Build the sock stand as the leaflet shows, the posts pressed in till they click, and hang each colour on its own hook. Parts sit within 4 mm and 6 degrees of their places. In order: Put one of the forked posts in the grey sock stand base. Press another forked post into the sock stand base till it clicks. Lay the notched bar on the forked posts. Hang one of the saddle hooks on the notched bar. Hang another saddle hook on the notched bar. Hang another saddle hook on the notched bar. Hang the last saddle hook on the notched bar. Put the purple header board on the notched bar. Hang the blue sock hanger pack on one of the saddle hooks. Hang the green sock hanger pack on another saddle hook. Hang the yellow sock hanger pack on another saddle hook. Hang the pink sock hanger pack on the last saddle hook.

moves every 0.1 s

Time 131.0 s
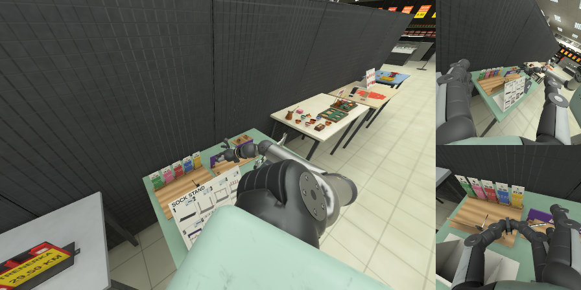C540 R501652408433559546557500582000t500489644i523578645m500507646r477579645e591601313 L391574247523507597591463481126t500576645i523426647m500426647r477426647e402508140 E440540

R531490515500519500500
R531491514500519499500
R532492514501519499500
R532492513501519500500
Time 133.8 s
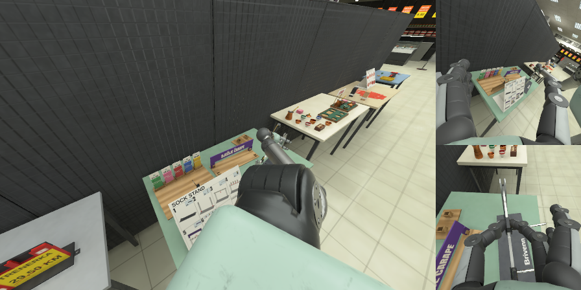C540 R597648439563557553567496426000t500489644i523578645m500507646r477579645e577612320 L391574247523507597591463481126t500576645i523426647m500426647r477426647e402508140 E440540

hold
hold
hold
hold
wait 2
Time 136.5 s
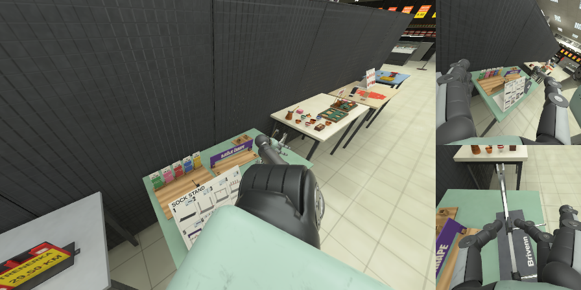C540 R597658439563557553566498425021t500480645i523592637m500518646r477593637e574615321 L391574247523507597591463481126t500576645i523426647m500426647r477426647e402508140 E440540

Ri500512491r500511491
R499498498i500505496r500507494
R494493493r500504497
R490486487i500504496
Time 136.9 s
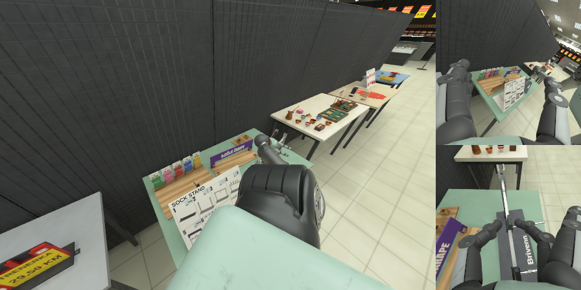C540 R595657437563557553566498425021t500480645i523599632m500518647r477602629e574615320 L391573247523507597591463481126t500576645i523426647m500426647r477426647e402508140 E440540

R491476488i500504496r500501499
R494468492
R498463496
R501464500
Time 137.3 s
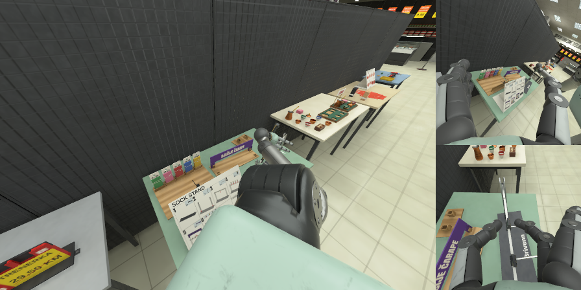C540 R593643435563557553566498425021t500480645i523599633m500518647r477602629e577614318 L391574247523507597591463481126t500576645i523426647m500426647r477426647e402508140 E440540

R502469502
R501476501
R501485499
hold
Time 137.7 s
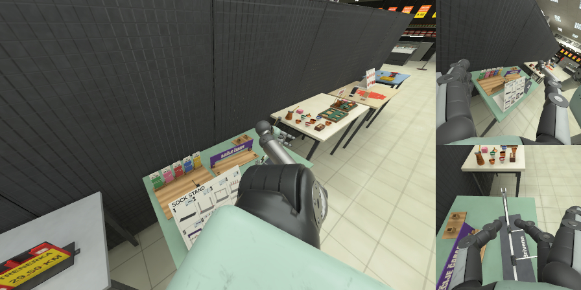C540 R593635436563557553566498425021t500480645i523599633m500518647r477602629e578612319 L391574247523507597591463481126t500576645i523426647m500426647r477426647e402508140 E440540

hold
hold
B500499500
B497492500
B491480500
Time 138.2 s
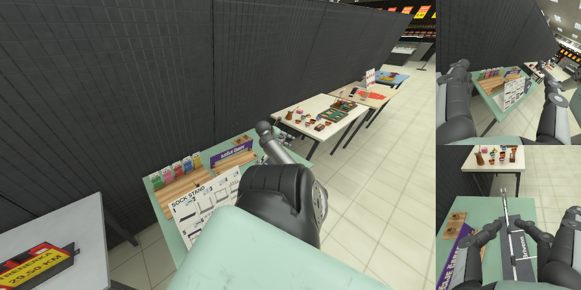C540 R594634436563557553566498424021t500480645i523599633m500518647r477602629e579612320 L391574247523506597591463481126t500576645i523426647m500426647r477426647e403508141 E440540

R503501501 B485466499
B481455498
B478450498
B478449499
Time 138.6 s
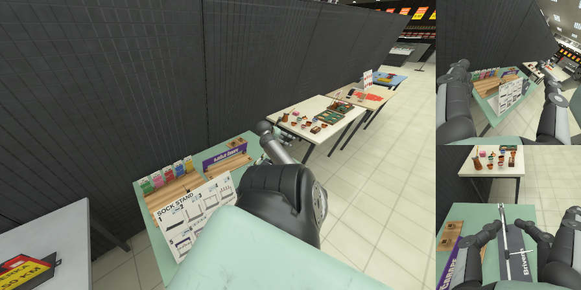C540 R594635436563557553565498424021t500480645i523599633m500518647r477602629e578613320 L392573247523507597591463481126t500576645i523426647m500426647r477426647e403508141 E440540

B480454499
B484462499
B490475499
B496490500
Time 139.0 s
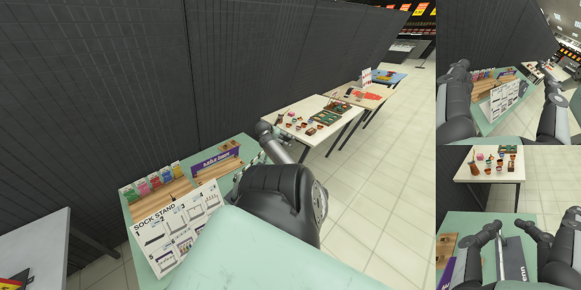C540 R592635435563557553566498425021t500480645i523599633m500518647r477602629e576612318 L390573246523507597591463481126t500576645i523426647m500426647r477426647e400509138 E440540

hold
hold
hold
hold
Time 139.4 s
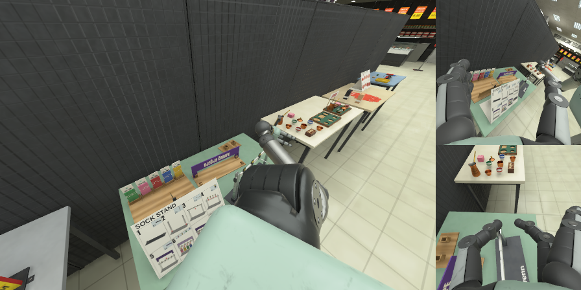C539 R593634436563556553566498425021t500480645i523599633m500518647r477602629e580612320 L391574247523506597591463481126t500576645i523426647m500426647r477426647e403509141 E440540

hold
hold
hold
hold
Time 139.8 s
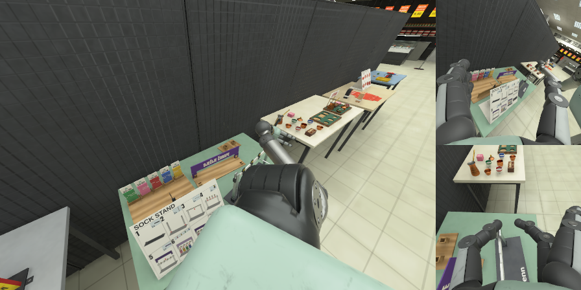C540 R593635435563557553566498425021t500480645i523599633m500518647r477602629e578612319 L391573247523507597591463481126t500576645i523426647m500426647r477426647e402508140 E440540

hold
R487495495500498500500
R475493492500496500500
R463494490500495500500 L502499499
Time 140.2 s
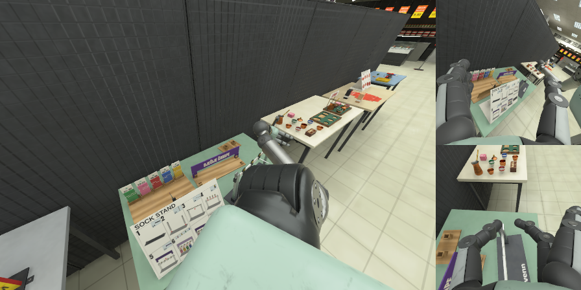C540 R588633434561557555568498426021t500480645i523599633m500518647r477602629e579612319 L391574247523507597591463481126t500576645i523426647m500426647r477426647e402508140 E440540

R455497490500494500500
R449500490500493500500
R448502490500492500500
R447504489500490500500
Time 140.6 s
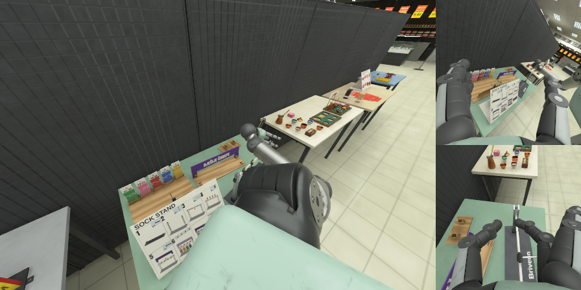C540 R566634430556557561575497434021t500480645i523599633m500518647r477602629e581608321 L391573247523507597591463481126t500576645i523426647m500426647r477426647e402508140 E440540

R450505490500489501500
R450506489499487501500
R450506489499486500500
R450508488500485500500
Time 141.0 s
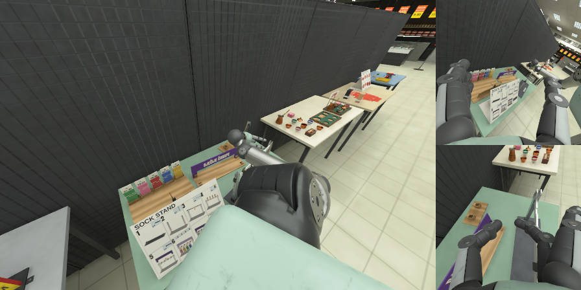C540 R543636427543557570586497449021t500480645i523599633m500518647r477602629e580607324 L391573247523507597591463481126t500576645i523426647m500426647r477426647e403508140 E440540

R450509488500484501500
R452509488500483501500e496507497
R452510487500482500500e496508495
R456510487500481500500e494512491
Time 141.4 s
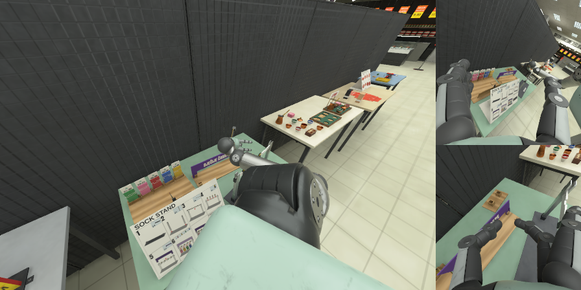C540 R521641422524557578596497472021t500480645i523599633m500518647r477602629e579608324 L391573247523507597591463481126t500576645i523426647m500426647r477426647e403508140 E440540

R459510488499481501500e493517486
R461510487499481501500e492519483
R464510487500481501500
R465510488500481501500
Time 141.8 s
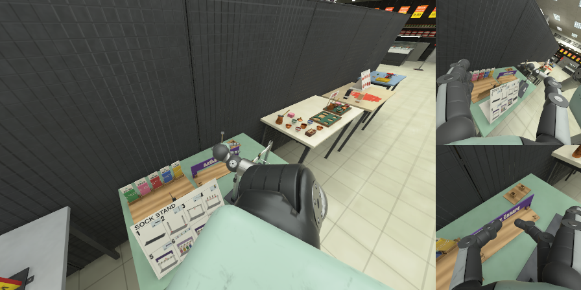C540 R503645417501558582600498500021t500480645i523599633m500518647r477602629e576615318 L391574247523507597591463481126t500576645i523426647m500426647r477426647e403508140 E440540

R467511488499481500500
R469510488499481500500e493513486
R470511488500481501500e497507492
R473511488500481501500e499503496
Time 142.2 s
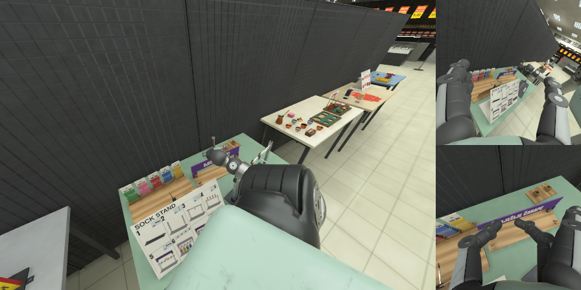C540 R488650412478558579596498528021t500480645i523599633m500519647r477602629e573621313 L391574247523507597591463481126t500576645i523426647m500426647r477426647e403508140 E440540

R476510489499483501500
R486506493499489501500
R496501497500496500500
hold
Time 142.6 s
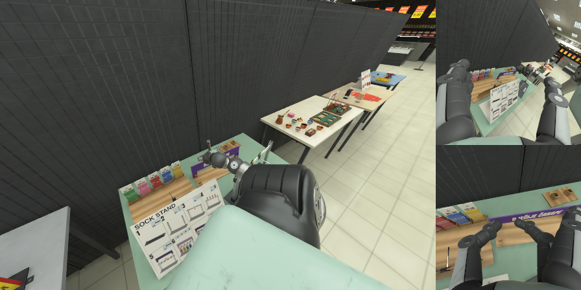C540 R481653409465558573590498544021t500480645i523599633m500519647r477602629e572621312 L391573247523507597591463481126t500576645i523426647m500426647r477426647e403508140 E440540

hold
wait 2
R502499500
R502499501
hold
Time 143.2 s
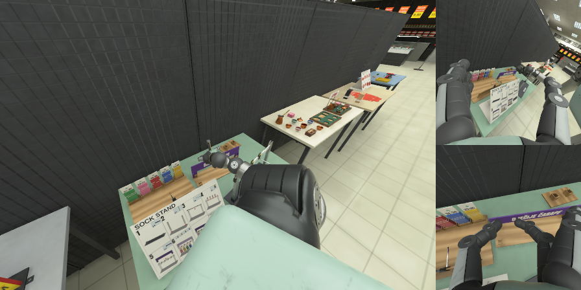C540 R481653409465558573590498544021t500480645i523599633m500519647r477602629e573621312 L391573247523507597591463481126t500576645i523426647m500426647r477426647e403508140 E440540

hold
hold
R491504494500492500500
R480509489500484500500e502495507
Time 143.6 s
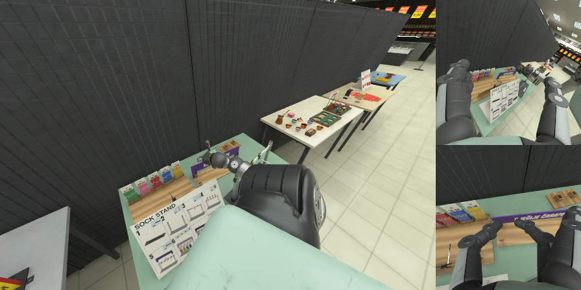C540 R478654408459558571586498551021t500480645i523599633m500519647r477602629e573621312 L391573247523507597591463481126t500576645i523426647m500426647r477426647e403508140 E440540

R477512488500482501500e502494510
R477512488499482501500
R479511487499481500500
R480511487500481500500
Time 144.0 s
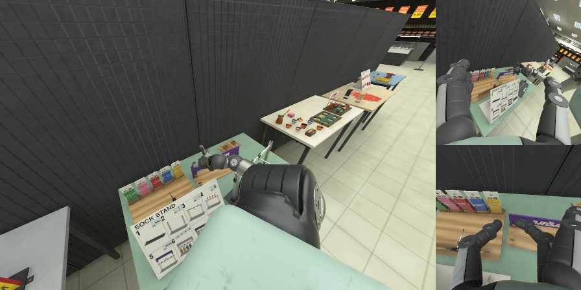C540 R467660403441558556568499573021t500480645i523599633m500519647r477602629e573618317 L391573247523507597591463481126t500576645i523426647m500426647r477426647e403508140 E440540

R481511487500481500500
R482511487500481500500
R483512486499481500500
R485512486499482501500e494491518
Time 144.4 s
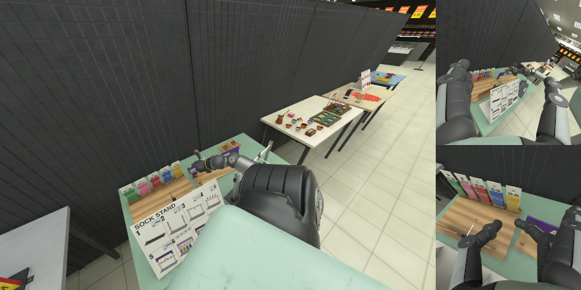C540 R458665397428558537546499589021t500480645i523599633m500519647r477602629e571616323 L391573247523507597591463481126t500576645i523426647m500426647r477426647e403508140 E440540

R486513486500482501500
R487513485500481500500
R488512485499481500500
R489512485499481500500
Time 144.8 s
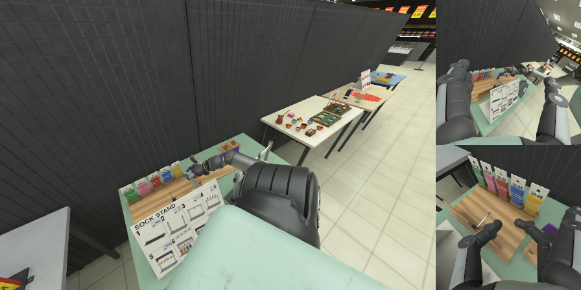C540 R452671390420558515519500598021t500480645i523599633m500519647r477602629e567613331 L391574247523507597591463481126t500576645i523426647m500426647r477426647e403508140 E440540

R491513485500482500500
R492514484500482500500
R493514483500481500500
R495513484500481500500
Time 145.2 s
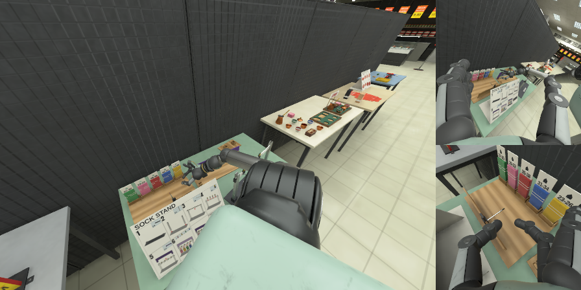C540 R448678382419558493491499600021t500480645i523599633m500519647r477602629e560611339 L391574247523507597591463481126t500576645i523426647m500426647r477426647e403508140 E440540

R496513484500481500500
R497513484499481500500
R498513484499482500500
R498513484500482500500
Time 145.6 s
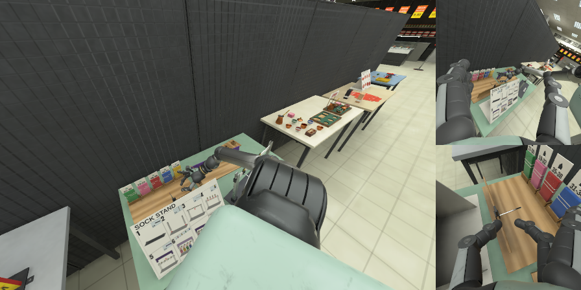C540 R447684375424557470463500593021t500480645i523599633m500519647r477602629e549608346 L391574246523507597591463481126t500576645i523426647m500426647r477426647e403508140 E440540

R497512486500482500500
R496510488500484499500
R497505493500490499500
R499501497500496500500
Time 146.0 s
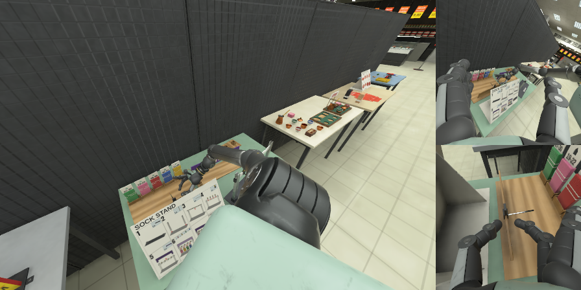C540 R445688371431557456446500584021t500480645i523599633m500519647r477602629e535606352 L391574246523507597591463481126t500576645i523426647m500426647r477426647e403508140 E440540

R500499498
R501499498
hold
hold
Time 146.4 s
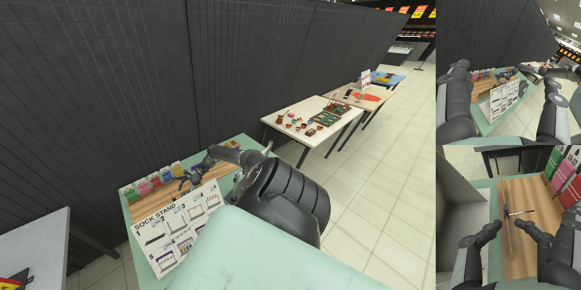C540 R445688371431557455446500584021t500480645i523599633m500519647r477602629e534606352 L391573246523507597591463481126t500576645i523426647m500426647r477426647e403508140 E440540

hold
hold
hold
R500499498
hold
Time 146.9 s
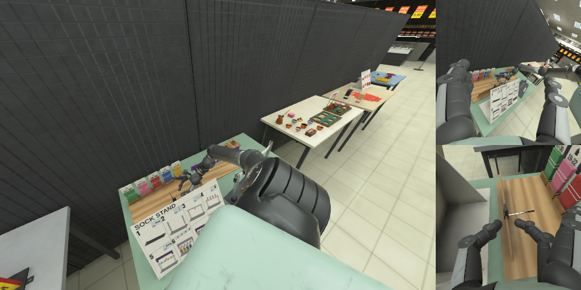C540 R445688370431557455446500584021t500480645i523599633m500519647r477602629e534606352 L391574246523507597591463481126t500576645i523426647m500426647r477426647e403508140 E440540

hold
hold
R494502493500498500500
R488506488499497500500
R485509486
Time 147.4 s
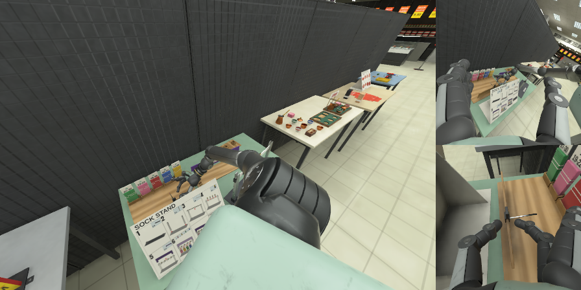C540 R442690368432557453444501583021t500480645i523599633m500519647r477602629e530607352 L391574246523507597591463481126t500576645i523426647m500426647r477426647e403508140 E440540

R485510485
R488510486500500501500
R491508490
R494505494500500500500
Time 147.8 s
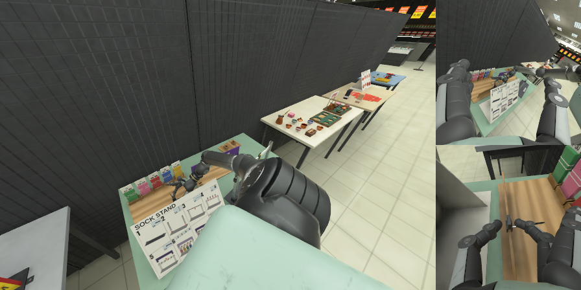C540 R437694363432556453443501582021t500480645i523599633m500519647r477602629e526610350 L391574246523507597591463481126t500576645i523426647m500426647r477426647e403508140 E440540

hold
R501500498
hold
R501499499
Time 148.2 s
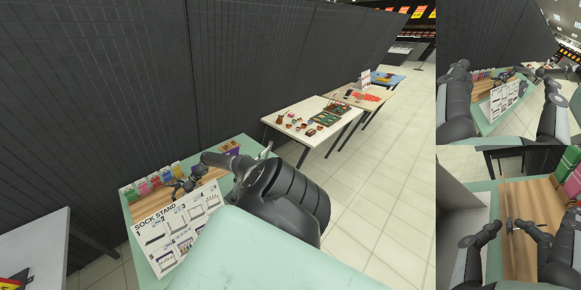C540 R436695362432556453443501582021t500480645i523599633m500519647r477602629e525611349 L391574246523507597591463481126t500576645i523426647m500426647r477426647e403508140 E440540

hold
Rt500502500m500498500
Rt500505500m500495500
hold
Rt500505500m500495500
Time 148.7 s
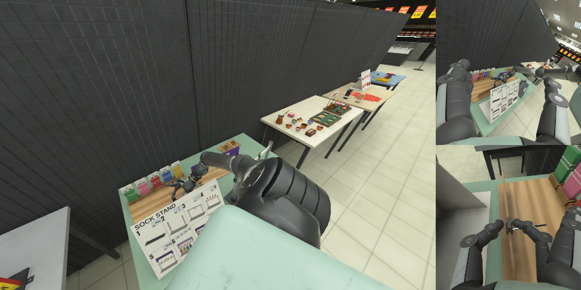C540 R436695362432556453443501582013t500483645i523599633m500515647r477602629e525611349 L391574246523507597591463481126t500576645i523426647m500426647r477426647e403508140 E440540

Rt500505500m500495500
Rt500505500m500495500
Rt500505500m500495500
Rt500505500m500495500
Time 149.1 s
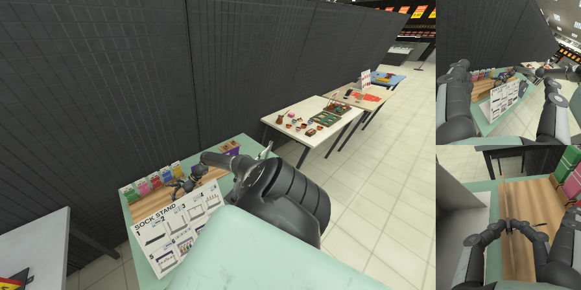C540 R436695362432556453443501582004t500488645i523599633m500510647r477602629e525611349 L391574246523507597591463481126t500576645i523426647m500426647r477426647e403508140 E440540

Rt500502500m500497500
Rt500504498i500503497m500493496r500499501
Rt500508496i500500499m500486493r500497503
Rt500512494i500497503m500481490r500494505
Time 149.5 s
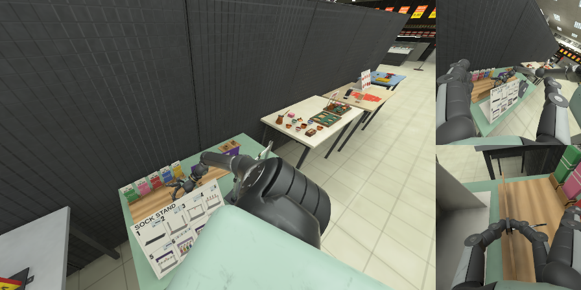C540 R436695362432556453443501582001t500489645i523597634m500508646r477601630e525611349 L391574246523507597591463481126t500576645i523426647m500426647r477426647e403508140 E440540

R501497499i500495504r500494505
R501488499i500495504m500481491r500494505
R501478499500501500500i500495503r500494505
R503468501500505500500i500496503r500493505
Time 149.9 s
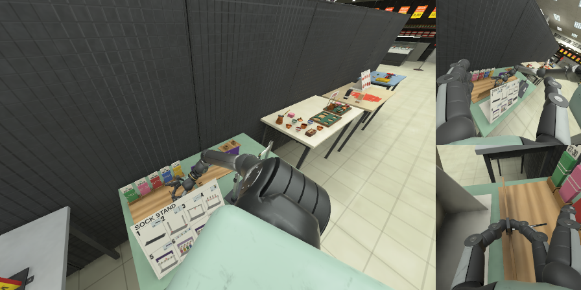C540 R436689362432556454445501583000t500490644i523590639m500508646r477594636e530610349 L391574246523507597591463481126t500576645i523426647m500426647r477426647e403508140 E440540

R507461504500511500500
R513461510500516500500m500482491r500493504
R519464515500518500500r500493504e552491490
R522469518501519501500r500493504e548489489
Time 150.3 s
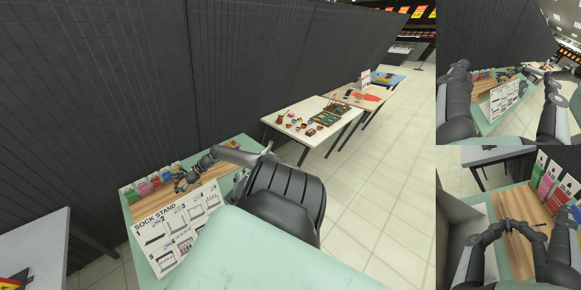C540 R442673369423558472466501594000t500490644i523589640m500508646r477586641e552607346 L391573246523506597591463481126t500576645i523426647m500426647r477426647e403508140 E440540

R523473519501519501500r500493504e542491486
R526477521500519500500
R527480520500519500500
R528481520500519500500
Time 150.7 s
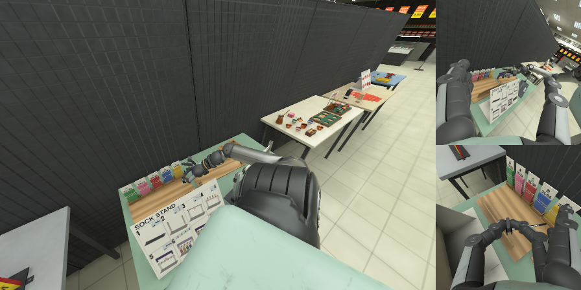C540 R453664378419558495495501600000t500490644i523589640m500508646r477581644e569604339 L391573247523507597591463481126t500576645i523426647m500426647r477426647e403508140 E440540

R529483519500519500500
R529484519501519500500
R530486519501520500500
R530486519501520500500
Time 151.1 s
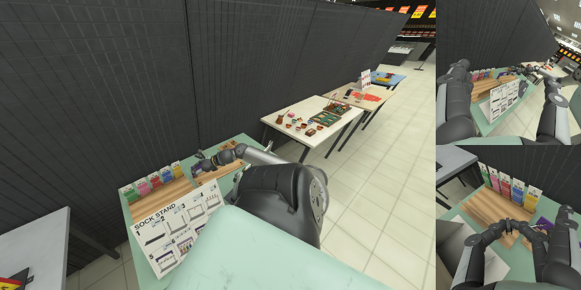C540 R466657388421558519524500597000t500490644i523589640m500508646r477580644e579604328 L391573247523507597591463481126t500576645i523426647m500426647r477426647e403508140 E440540

R530487518500519500500
R530488517500519500500
R530489517501519499500e511502479
R530490517501519499500e510502481
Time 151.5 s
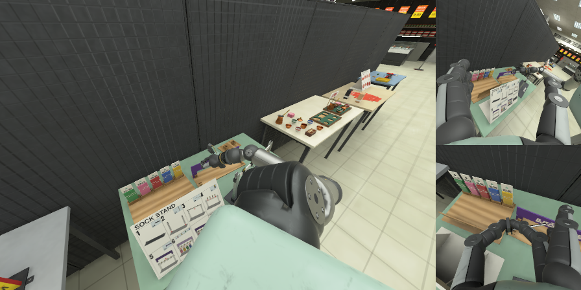C540 R480652396431559541551499586000t500490644i523589640m500508646r477580644e585606317 L391574247523507597591463481126t500576645i523426647m500426647r477426647e403508140 E440540

R530490516501519500500e507504481
R531490516500519500500
R532490516500520499500
R531491515501519499500
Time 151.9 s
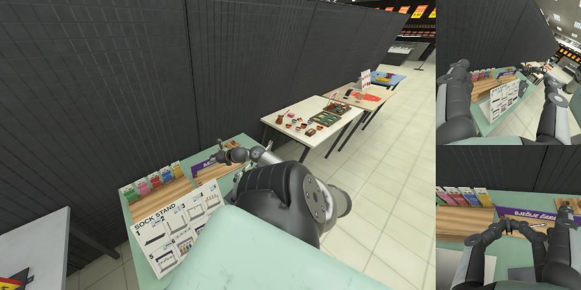C540 R494649404446559560573499568000t500490644i523589640m500508646r477580644e588607310 L391573247523507597591463481126t500576645i523426647m500426647r477426647e402508140 E440540

R531492514501519500500
R531492514501519500500e500504490
R531492515501519499500e498505492
R532493514500519499500e490516488
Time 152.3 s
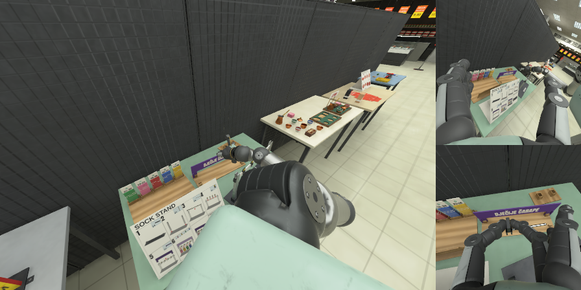C540 R508646411466559573590497544000t500490644i523589640m500508646r477580644e588610304 L391574247523507597591463481126t500576645i523426647m500426647r477426647e402508140 E440540

R533493514500520499500e486520488
R532493513501520499500e490514493
R533494513501519499500e488515494
R534494513501519500500e484517494
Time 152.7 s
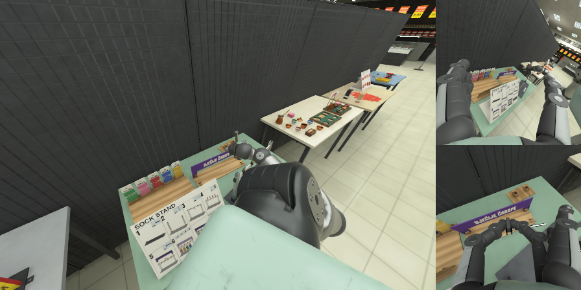C540 R523643417489559580599497517000t500490644i523589640m500508646r477580644e583617300 L391573247523507597591463481126t500576645i523426647m500426647r477426647e403508140 E440540

R535494513500520500500e486513498
R535495513500520499500e487510501
R535495513501519499500e493504505
R536497512501519499500e504494511
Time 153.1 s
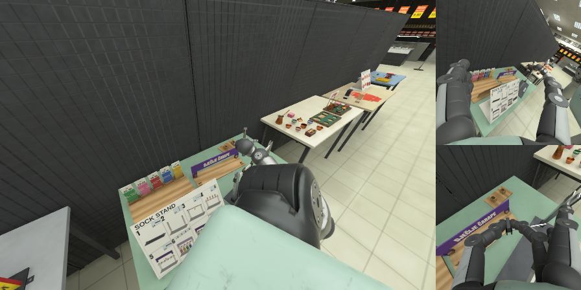C540 R539641423512559580599496487000t500490644i523589640m500508646r477580644e577622300 L391574247523507597591463481126t500576645i523426647m500426647r477426647e402508140 E440540

R537496512501519499500e511486518
R539497512501520499500e512482521
R539498511501520499500e510482521
R539499510501519499500e505486520
